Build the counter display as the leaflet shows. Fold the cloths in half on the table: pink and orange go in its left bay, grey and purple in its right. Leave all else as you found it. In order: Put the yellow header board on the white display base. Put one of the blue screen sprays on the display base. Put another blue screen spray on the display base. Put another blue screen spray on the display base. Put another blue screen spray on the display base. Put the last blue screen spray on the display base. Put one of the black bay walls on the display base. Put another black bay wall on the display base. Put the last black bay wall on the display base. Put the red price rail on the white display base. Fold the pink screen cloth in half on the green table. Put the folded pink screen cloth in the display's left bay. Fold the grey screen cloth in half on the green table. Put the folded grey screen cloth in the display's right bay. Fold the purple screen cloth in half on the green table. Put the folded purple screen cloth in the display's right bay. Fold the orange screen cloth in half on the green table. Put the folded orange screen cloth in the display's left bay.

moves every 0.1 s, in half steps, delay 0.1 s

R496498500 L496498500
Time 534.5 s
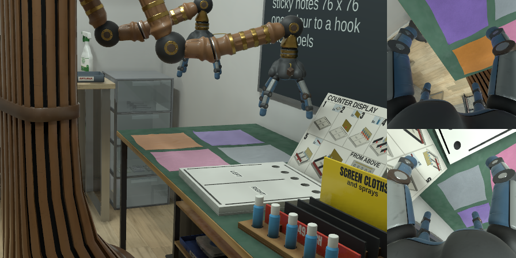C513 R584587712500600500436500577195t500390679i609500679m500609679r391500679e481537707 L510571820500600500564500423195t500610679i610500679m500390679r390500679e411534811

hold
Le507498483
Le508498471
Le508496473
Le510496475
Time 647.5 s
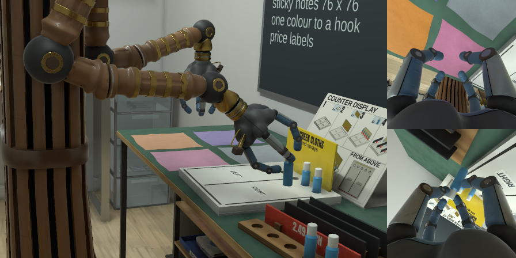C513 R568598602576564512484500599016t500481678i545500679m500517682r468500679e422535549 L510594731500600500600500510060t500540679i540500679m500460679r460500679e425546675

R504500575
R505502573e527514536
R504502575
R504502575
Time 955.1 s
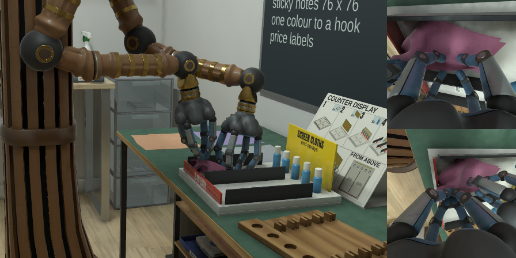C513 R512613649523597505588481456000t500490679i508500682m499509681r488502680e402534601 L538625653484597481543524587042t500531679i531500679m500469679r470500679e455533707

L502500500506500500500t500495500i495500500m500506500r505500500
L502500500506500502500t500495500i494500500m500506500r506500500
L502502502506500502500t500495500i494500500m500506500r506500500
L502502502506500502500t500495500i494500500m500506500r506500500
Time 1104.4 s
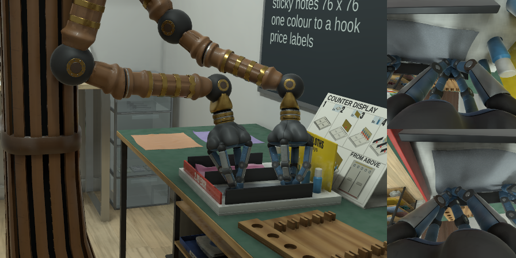C513 R536623606524593471587467464000t500490683i512500682m498504681r484501681e425540586 L576623620501593463545532583002t500510680i510501683m499488681r487497680e485518681

Rt500485497i516500500m502519499r491500498 Lt500514501i516499499m501487498r488503499
Rt500484498i511500499m502522501r491500499 Lt500514500i519499499m501486499r487502500
Rt500492499m500512499r494500501 Lt500507500i509500498m500491500r492501501
Ri501500499 Lt500501500i502500499m500497501r497500501
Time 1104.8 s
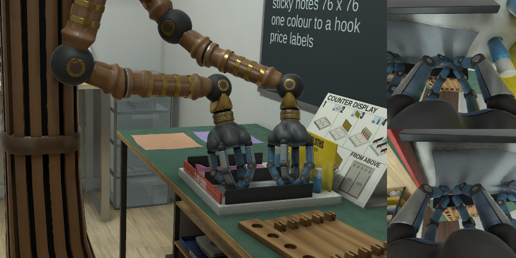C513 R536623606524593471587467464023t500477680i524500680m500520680r477500678e425540586 L576623620501593463545532583026t500524679i523500680m500478678r478500678e485518681

Li498500499r500500501
Lt500499500
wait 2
R496498502 L496496504
R496494506 L496494506
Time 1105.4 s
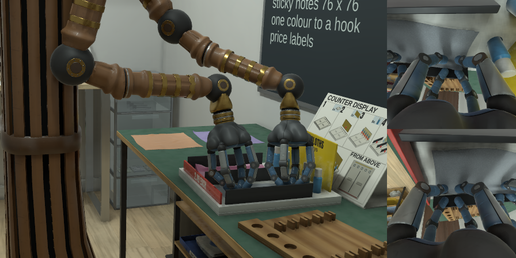C513 R536623606524593471587467464030t500475679i525500679m500525679r475500679e425540586 L576623620501593463545532583030t500524679i525500679m500475679r475500679e485518681

R495492508 L495492508
R495488508 L493486510
R493482510502500502500 L493482510502500500500
R493476512504500502500 L493476512506500502500
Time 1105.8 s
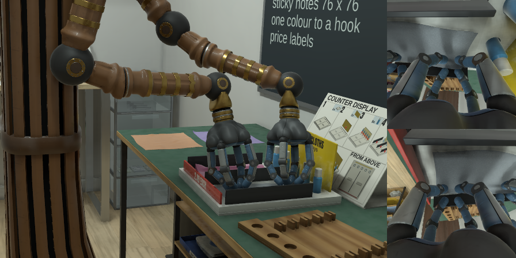C513 R536622607524593471587467464030t500475679i525500679m500525679r475500679e425540586 L575622621501593463545532583030t500524679i525500679m500475679r475500679e483520682

R493470514508500503500 L493470514508500503500
R493464514510500503500 L493464514510500505500
R493456516514500505500 L491456515514500507500
R491448515519500507500 L491446513519500507500
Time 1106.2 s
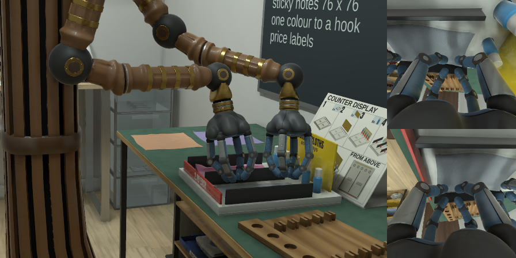C513 R535615610522595476588470462030t500475679i525500679m500525679r475500679e424540586 L574616624499595469544528585030t500524679i525500679m500475679r475500679e481522684

R493444514523500510500 L491444513523500510500
R495444510527500510500 L493442512527502510500
R495444508529500512500 L495442508531502512500
R496456504523500510500 L498454504525500510500
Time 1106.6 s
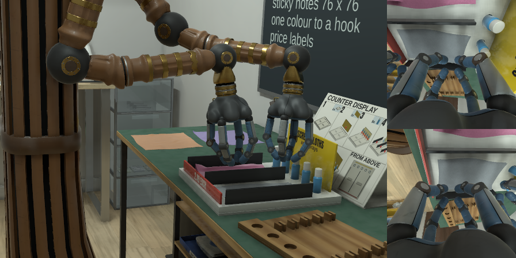C513 R533604613516598493589483458030t500475679i525500679m500525679r475500679e423540587 L573604627494599485543516589030t500524679i525500679m500475679r475500679e483520682

R498478504 L498476502
L496494502504500502500
L496498504
hold
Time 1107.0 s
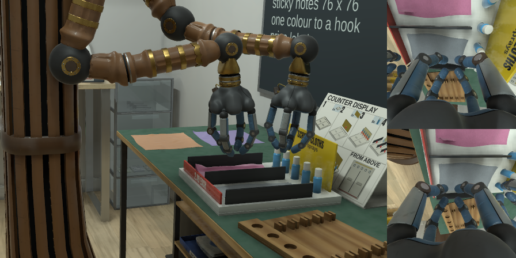C513 R533598614512599504590491457030t500475679i525500679m500525679r475500679e423540588 L573598628489599496542508590030t500524679i525500679m500475679r475500679e488515678

hold
hold
R498500498
hold
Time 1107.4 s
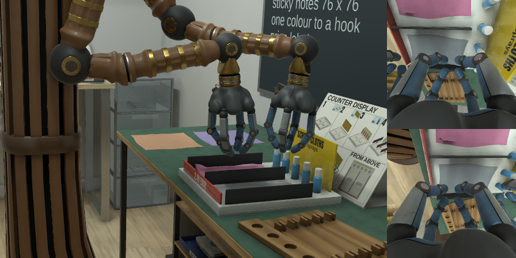C513 R533598614512599504590491457030t500475679i525500679m500525679r475500679e424540588 L572598628489599497542508590030t500524679i525500679m500475679r475500679e488515678

hold
hold
B500502500
B500511500
B500523500
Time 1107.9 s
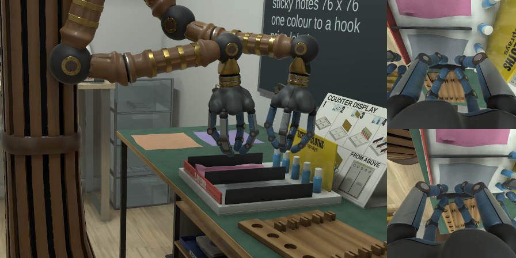C513 R533598614512599504590491457030t500475679i525500679m500525679r475500679e423540588 L572598628489599497542508590030t500524679i525500679m500475679r475500679e488515679

R495498508500500500500 B500535500
B500545500
B500553500
B500559500
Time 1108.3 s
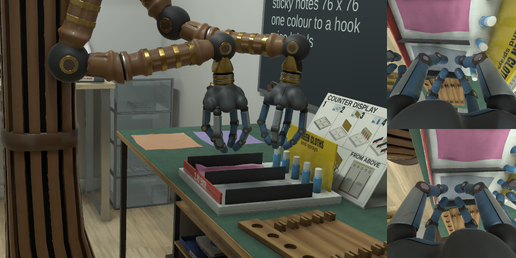C513 R528599628511599504590491457030t500475679i525500679m500525679r475500679e418540602 L567598642489599497542507590030t500524679i525500679m500475679r475500679e482516692

B500562500
B500563500
B500562501
B500558501
